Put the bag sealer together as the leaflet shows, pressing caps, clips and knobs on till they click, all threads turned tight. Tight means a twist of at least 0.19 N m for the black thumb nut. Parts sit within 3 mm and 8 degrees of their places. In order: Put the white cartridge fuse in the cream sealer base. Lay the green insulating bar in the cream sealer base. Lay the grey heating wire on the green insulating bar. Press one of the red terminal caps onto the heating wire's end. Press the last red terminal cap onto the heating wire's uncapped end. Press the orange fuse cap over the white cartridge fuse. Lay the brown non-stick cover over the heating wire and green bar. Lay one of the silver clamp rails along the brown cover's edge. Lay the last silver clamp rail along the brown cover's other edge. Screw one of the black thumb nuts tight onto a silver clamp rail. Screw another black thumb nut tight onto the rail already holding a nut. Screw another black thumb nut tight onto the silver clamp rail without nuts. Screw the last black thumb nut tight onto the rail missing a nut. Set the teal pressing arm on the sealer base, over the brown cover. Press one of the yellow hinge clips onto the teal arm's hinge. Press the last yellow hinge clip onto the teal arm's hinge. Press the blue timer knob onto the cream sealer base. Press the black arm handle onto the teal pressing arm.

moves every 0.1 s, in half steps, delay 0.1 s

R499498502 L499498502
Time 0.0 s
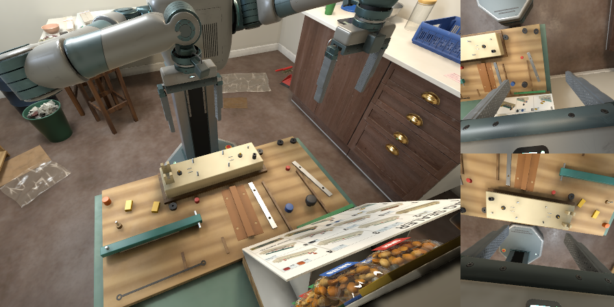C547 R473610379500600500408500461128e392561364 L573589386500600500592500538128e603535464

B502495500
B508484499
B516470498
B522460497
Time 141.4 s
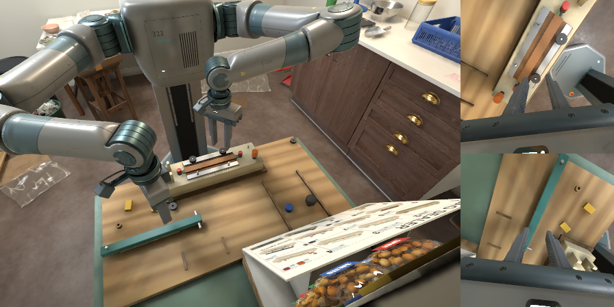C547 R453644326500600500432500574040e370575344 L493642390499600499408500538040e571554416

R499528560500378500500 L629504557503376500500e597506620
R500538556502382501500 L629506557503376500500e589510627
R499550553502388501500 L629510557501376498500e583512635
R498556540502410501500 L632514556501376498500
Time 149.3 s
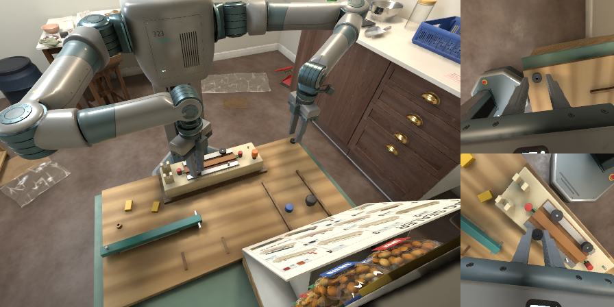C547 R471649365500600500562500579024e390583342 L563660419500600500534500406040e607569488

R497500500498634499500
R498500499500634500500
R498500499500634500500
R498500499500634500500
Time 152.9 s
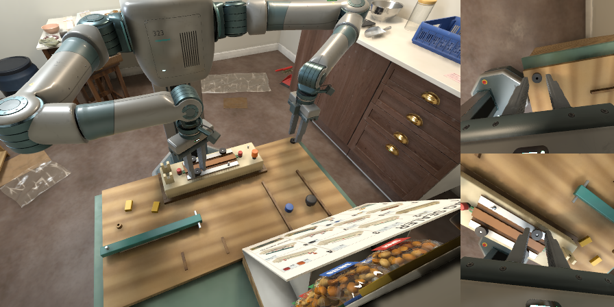C547 R472649365500600500437500422035e390578342 L563660419500600500534500406040e607569488

R497498500500452500465
R497500500500520500500
R497500500500578500500
R497500500500616500500
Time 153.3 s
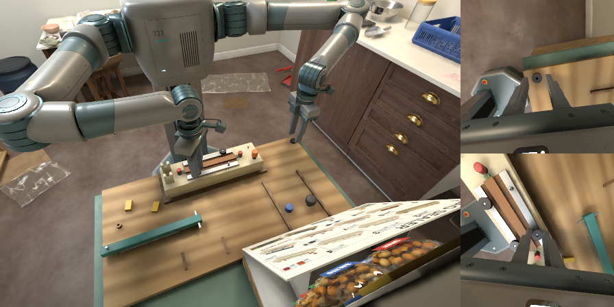C547 R472649365500600500470500405024e390577342 L563660419500600500534500406040e607569488

R497500500500630500500
R497500500500634500500
R497500500500634500500e500506500
R497500500500634500500
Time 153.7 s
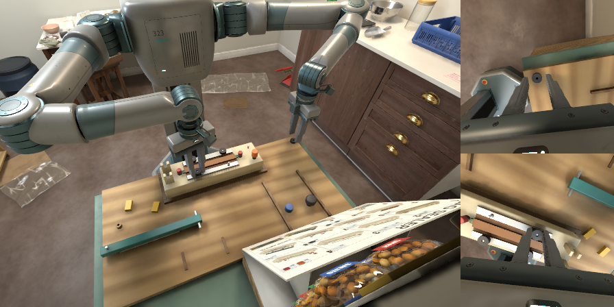C547 R472649365500600500413500451024e390579342 L563660419500600500534500406040e607569488

R497500500500634500500
R499500502500634500500
R499500502500634500500
R499500502498634499500e500506500
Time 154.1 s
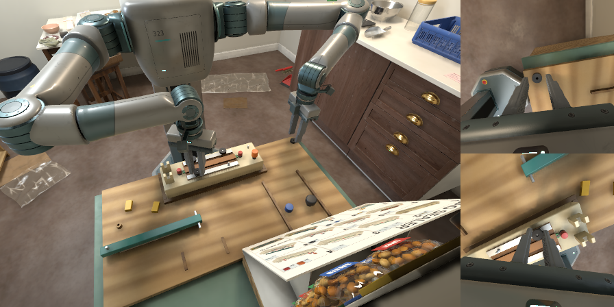C547 R472649365500600500405500532024e390580342 L563660419500600500534500406040e607569488

R499500502498634499500
R499500502500634500500
R499500502500634500500
R499500502498632499500e500506500
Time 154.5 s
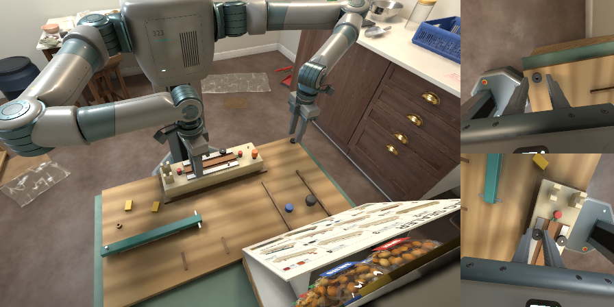C547 R471649365500600500460500592024e390581342 L563660419500600500534500406040e607569488

R499500502498632499500
R499500502498634499500
R497500500500634500500
R497500500500634500500
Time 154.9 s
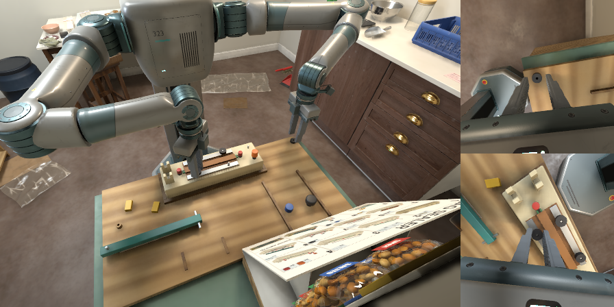C547 R471649365500600500540500592024e390582342 L563660419500600500534500406040e607569488

R498500499498634499500
R498500499498634499500e502506501
R498500499500634500500
R498500499499634502500
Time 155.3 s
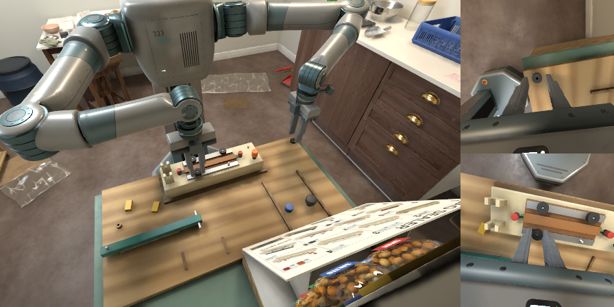C547 R472649365500600500595500532024e390585342 L563660420500600500534500406040e607569488

R497500500499634502500
R497500500499632502500
R497500500499604502500
R497500500499560502511
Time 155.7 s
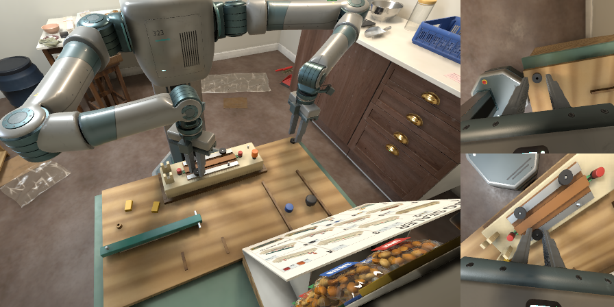C547 R472649365500600500587500452024e390586343 L563660419500600500534500406040e607569488

R497500500500494500500
R497498500500432500500
R497498500500388500500e501484498
R499498502500370500500
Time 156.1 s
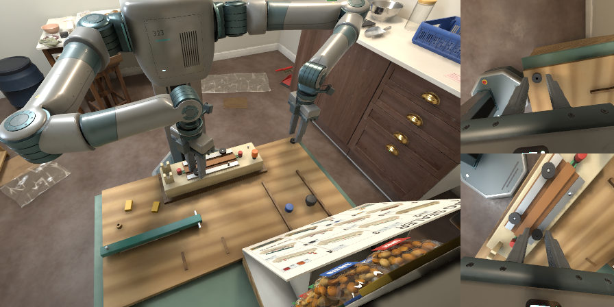C547 R472650365500600500583500444035e390587343 L563660419500600500534500406040e607569488

R499498502500368500500
R496498502500368500500
R497498500500366500500
R497498500500366500500
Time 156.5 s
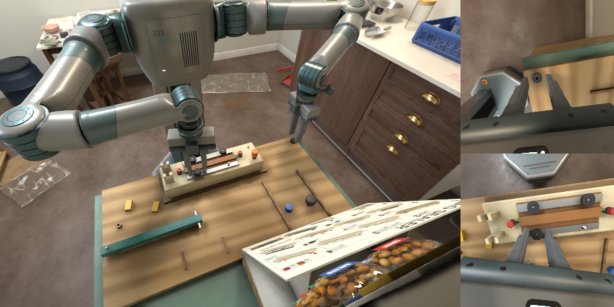C547 R472650365500600500598500521035e390585342 L563660419500600500534500406040e607569488

R499498502500366500500
R499498502500366500500
R499498502500366500500e501484498
R497498500500366500500
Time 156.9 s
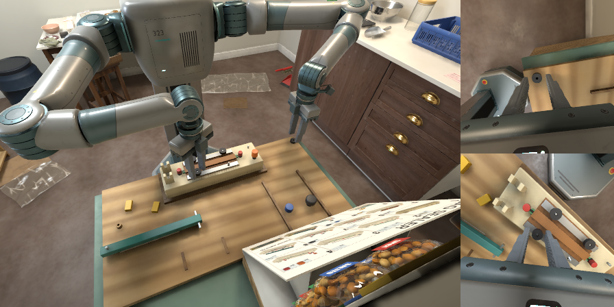C547 R472649365500600500550500587035e390583342 L563660419500600500534500406040e607569488

R497498500500368500500
R497498500500368500500
R497498500500366500500
R496498502500366500500
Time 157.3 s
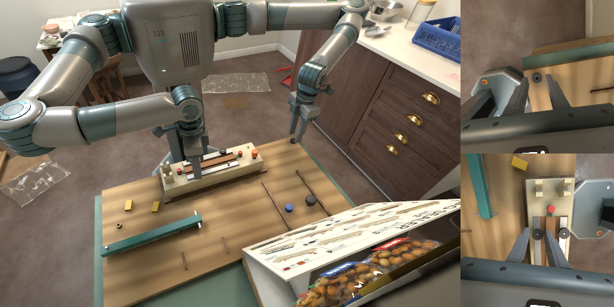C547 R472649365500600499470500595035e390581342 L563660419500600500534500406040e607569488

R496498502502366501500
R497500500502366501500
R499500502500366500500e503488500
R499500502500368500500
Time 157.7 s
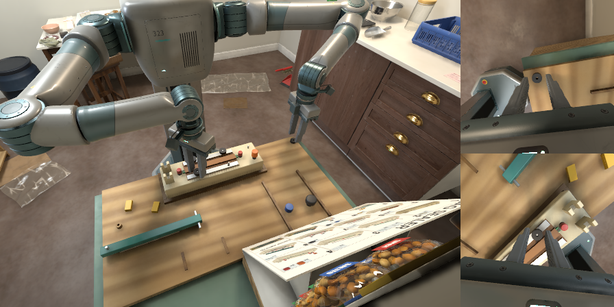C547 R472649365500600500409500542035e390580342 L563660419500600500534500406040e607569488

R498498503500368500500
R497496500500366500500
R497498500500366500500
R497498500500366500500
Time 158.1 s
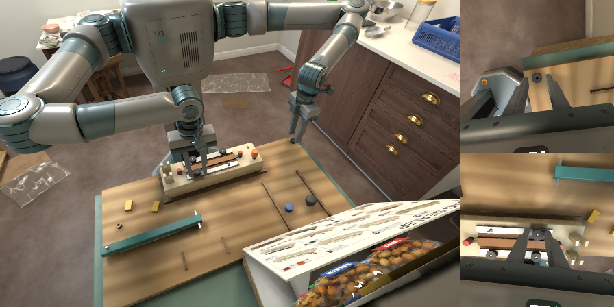C547 R472649365500600500408500462035e390578342 L563660419500600500534500406040e607569488

R497500500500366500500
R497498500500388500500
R497498500500432500500
R497498500500472500500
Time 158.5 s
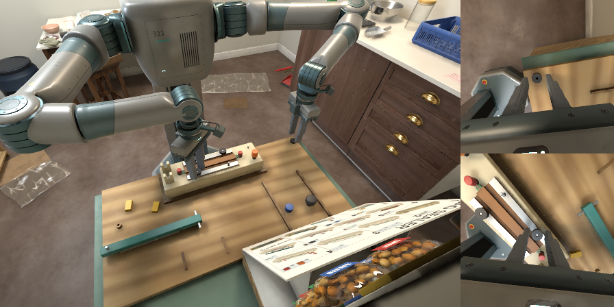C547 R472649365500600500464500407035e390578342 L563660419500600500534500406040e607569488

hold
hold
hold
R498498503500546500465e504498501
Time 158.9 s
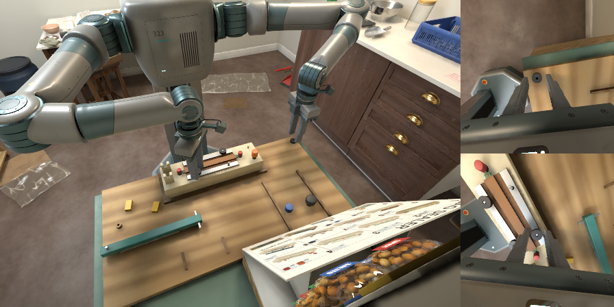C547 R472649365500600500476500403035e390578342 L563660419500600500534500406040e607569488

R498498503500592500500
R497498500500624500500
R497498500500632500500
R497498500500634500500e504504501
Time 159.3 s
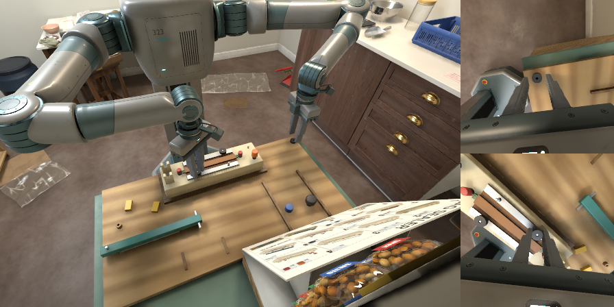C547 R472649365500600500437500423023e390578342 L563660419500600500534500406040e607568488

R497498500500634500500
R497498500500634500500
R497498500500634500500
R497498500500634500500
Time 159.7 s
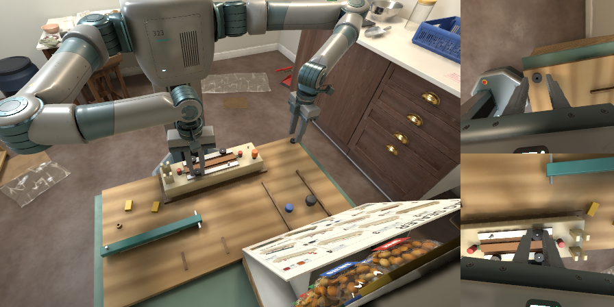C547 R472649365500600500400500495023e390579342 L563660419500600500534500406040e607569488

R497498500500634500500
R497498500500634500500e504504501
R499498502500634500500
R499498502500634500500
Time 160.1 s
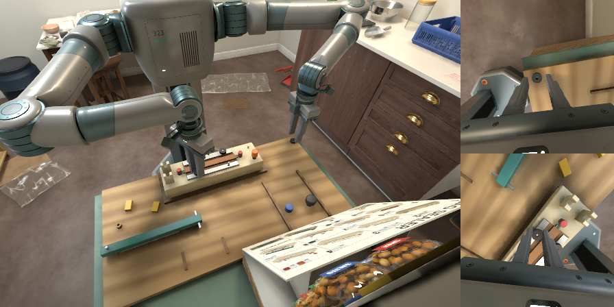C547 R472650365500600500429500570023e390581342 L563660419500600500534500406040e607569488

R499498502500634500500
R497498500500632500500
R497498500500632500500
R497498500500634500500e502508501
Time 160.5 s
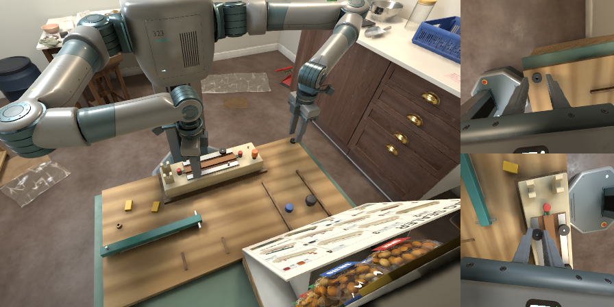C547 R471650365500600500504500600023e390582342 L563660419500600500534500406040e607569488

R497498500500634500500
R497498500500634500500
R497498500499634502500
R497498500499634502500e503504500
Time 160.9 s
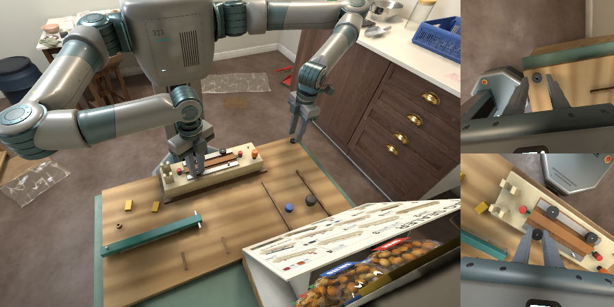C547 R472650365500600500576500564023e389584342 L563660419500600500534500406040e607569488

R497498500499634502500
R497498500499634502500
R497498500499634502500
R497498500500630500500
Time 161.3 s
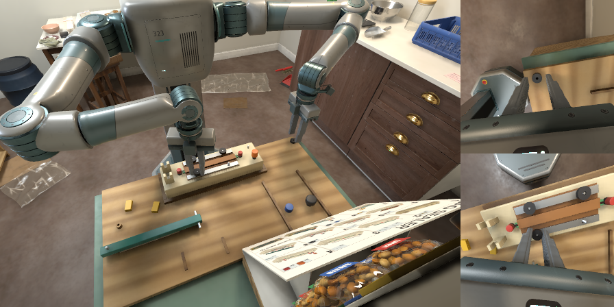C547 R472650365500600500599500487023e389585342 L563660419500600500534500406040e607569488

R497498500500596500500
R497498500500548500512
R497498500500480500500
R497498500500422500500
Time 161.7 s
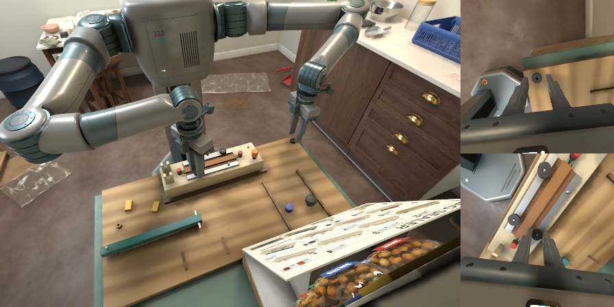C547 R472650365500600500573500432025e390587343 L563660419500600500534500406040e607569488

R499500502500384500500
R499498502500370500500e506484499
R499498502500366500500
R497498500500366500500
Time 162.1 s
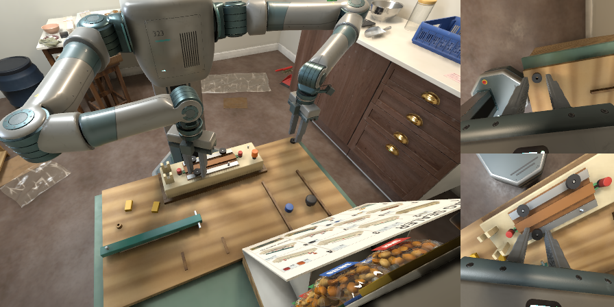C547 R472650365500600500599500484035e390586343 L563660419500600500534500406040e607569488

R496500502500366500500
R497498500500366500500
R499498502500366500500
R499498502500366500500e501486498
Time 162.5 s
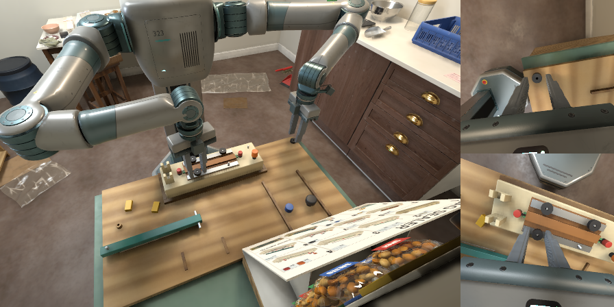C547 R472650365500600500578500562035e390584342 L563660419500600500534500406040e607569488

R498498503500368500500
R496498502500368500500
R497498500500366500500
R497498500500366500500
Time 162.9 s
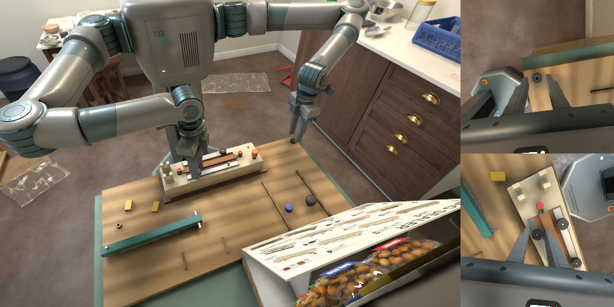C547 R472650365500600500507500600035e390582342 L563660419500600500534500406040e607569488

R497498500500366500500
R497498500500366500500
R497498500502366501500e498490499
R497498500502368501500
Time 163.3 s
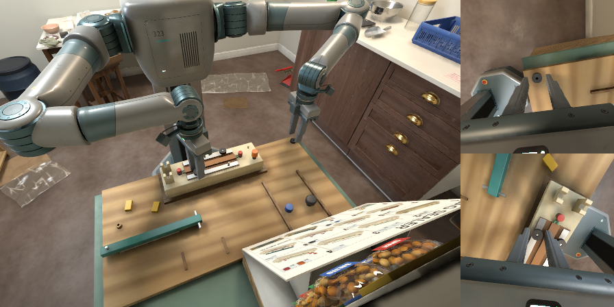C547 R472650365500600499431500572035e390581342 L563660419500600500534500406040e607569488

R499498502500368500500
R499500502500366500500
R499498502500366500500
R497498500500366500500e504492501
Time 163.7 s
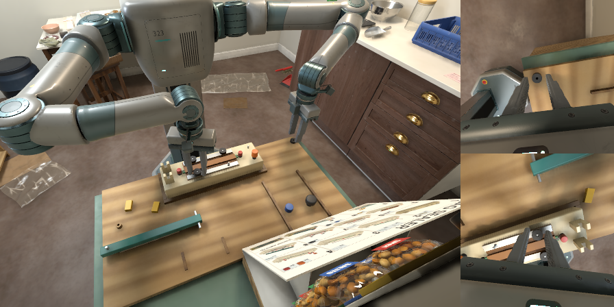C547 R472650365500600500400500498035e390579342 L563660419500600500534500406040e607569488

R497498500500366500500
R496498502500366500500
R496500502500368500500
R497498500500396500500
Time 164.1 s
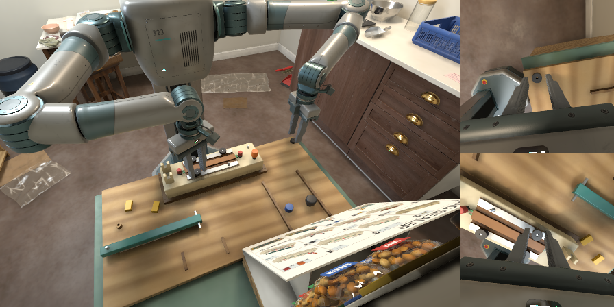C547 R472650365500600500434500424035e390578342 L563660419500600500534500406040e607569488

R497498500500440500465
R497498500500506500500
R497498500500570500500e504502501
R497498500500612500500
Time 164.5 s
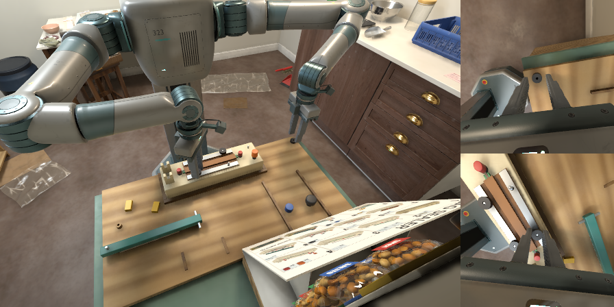C547 R472650365500600500472500404024e390578342 L563660419500600500534500406040e607569488

R497498500500630500500
R497498500500632500500
R497498500500634500500e504504501
R497498500500634500500
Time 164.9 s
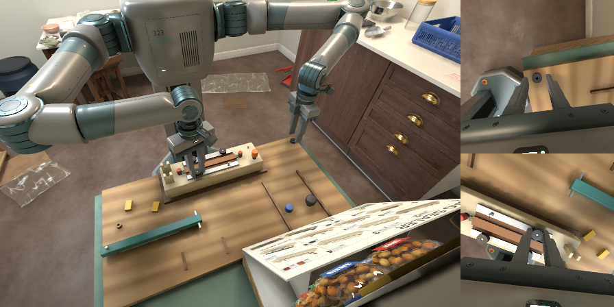C547 R472650365500600500415500448024e390579342 L563660419500600500534500406040e607569488

R497498500500634500500
R497498500500632500500
R497498500500634500500
R497498500500634500500e504502501
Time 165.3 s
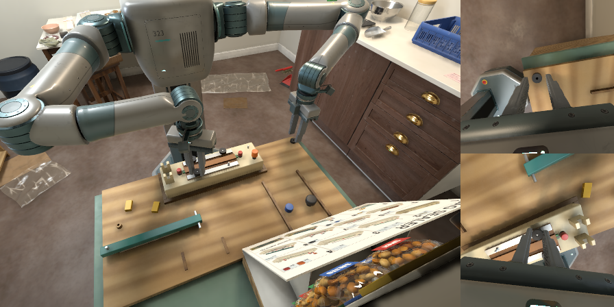C547 R472650365500600500404500528024e390580342 L563660419500600500534500406040e607569488

R499498502500634500500
R499498502500634500500
R499498502500634500500
R497498500500634500500
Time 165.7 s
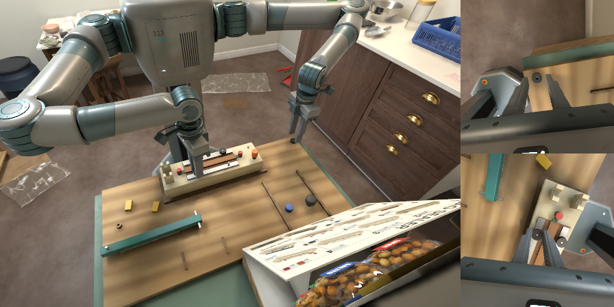C547 R472650365500600500456500590024e390581342 L563660419500600500534500406040e607569488

R497498500500632500500
R497498500500632500500
R497498500500634500500
R497498500500634500500e500504500
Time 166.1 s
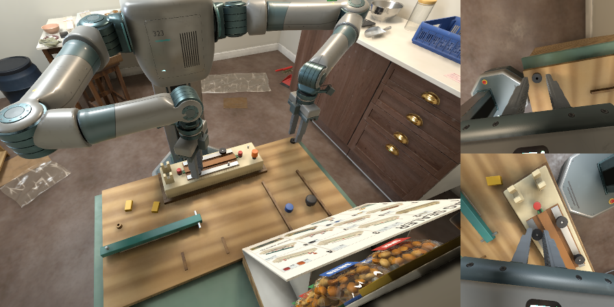C547 R471650365500600500536500593024e390583342 L563660419500600500534500406040e607569488

R497498500500634500500
R497498500500634500500
R497498500500634500500
R497498500500634500500
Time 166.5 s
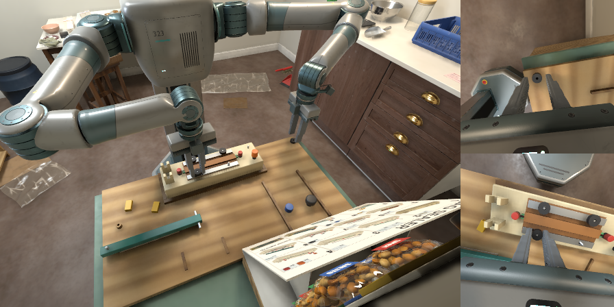C547 R472650365500600500593500536024e390584342 L563660420500600500534500406040e607569488

R497498500500634500500
R497498500500634500500
R497498500500612500500
R497498500500570500500
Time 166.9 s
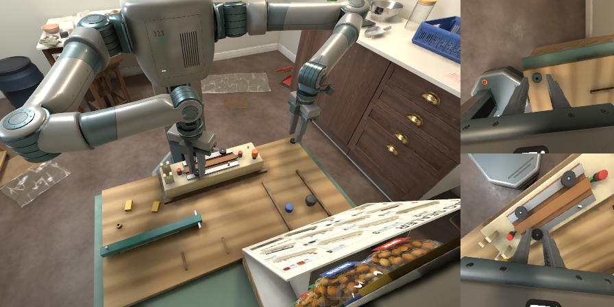C547 R472650365500600500589500455024e390587343 L563660419500600500534500406040e607569488

hold
hold
hold
hold
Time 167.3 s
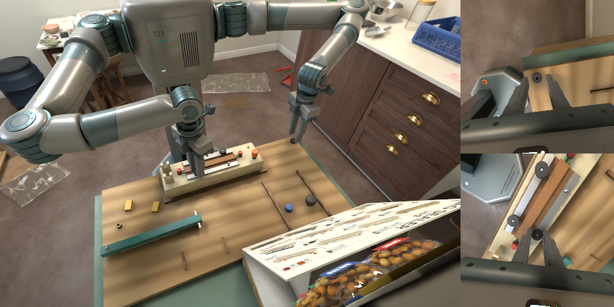C547 R472650365500600500572500430024e390588343 L563660419500600500534500406040e607569488

R497498500500454500511 L496510502
R497498500500408500500e501484498 L496524502
R497500500500374500500 L496530502
R499498502500368500500 L497526500
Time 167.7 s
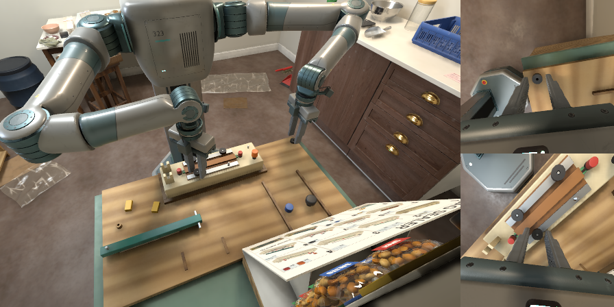C547 R471650365500600500591500458035e390587343 L563663420500600500534500406040e607570488

R498500503500366500500 L497516500
R498498503500366500500 L497508500500500500460
R497498500500366500500
R497498500500366500500
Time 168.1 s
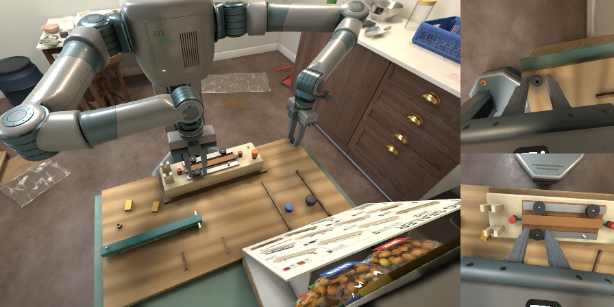C547 R471650365499600500592501539035e390585342 L562666419500600500534500406026e607571487

R499498502500366500500e501486498
R499498502501366498500
R499498502500368500500
R497498500500368500500
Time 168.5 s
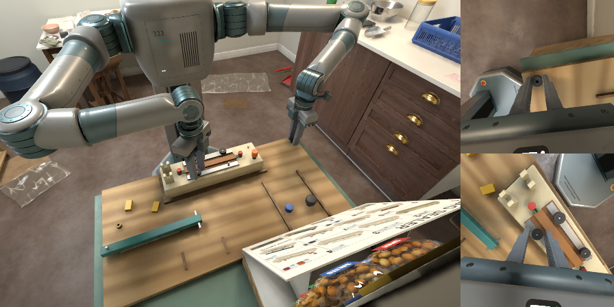C547 R472650365500600500533500594035e390582342 L562666419500600500534500406024e607571487

R497498500500366500500
R497498500500366500500
R497498500500366500500
R497498500500366500500e498486499
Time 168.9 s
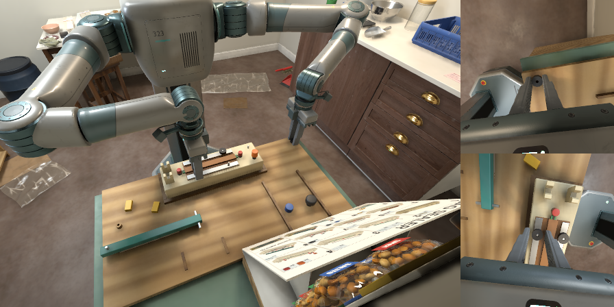C547 R472650365500600499453500588035e390582342 L562666419500600500534500406024e607571487

R497498500502366501500
R497498500502368501500
R499498502500368500500
R499498502500366500500
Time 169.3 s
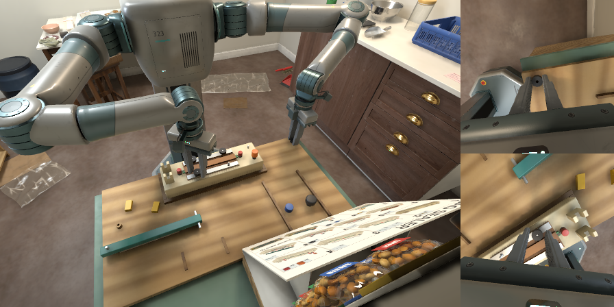C547 R472650365500600500403500525035e390579342 L562666419500600500534500406024e607571487

R498498503500366500500
R498498503500366500500
R497498500500366500500e500492500
R497500500500366500500
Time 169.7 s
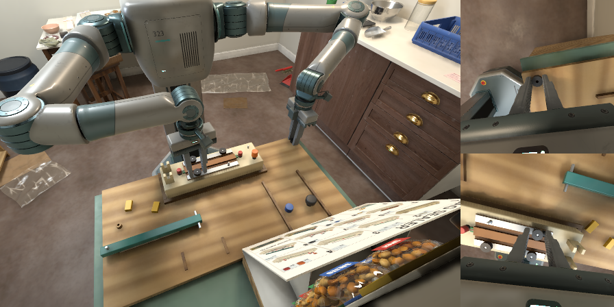C547 R472650365500600500417500445035e390579342 L562666419500600500534500406024e607571487

R497500500500370500500
R496500502500404500500
R497498500500452500465
R497498500500522500500
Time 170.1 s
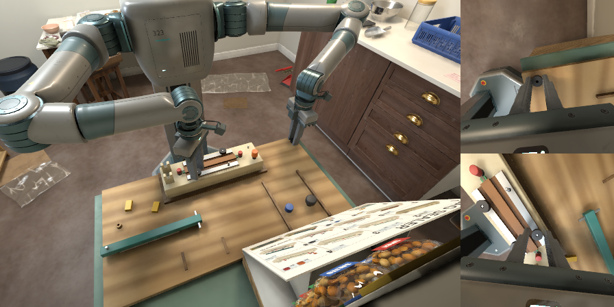C547 R472650365500600500472500404034e390578342 L562666419500600500534500406024e607571487

R497498500500582500500
R497498500500622500500e504502501
R497498500500636500500
R497498500500638500500
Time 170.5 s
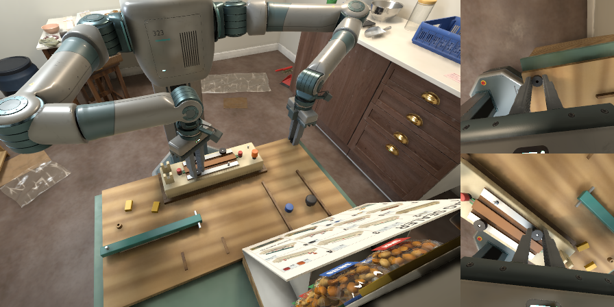C547 R472650365500600500430500428024e390578342 L562666420500600500534500406024e607571487

R497498500500638500500
R497498500500638500500
R497498500500638500500
R497498500500638500500e500504500
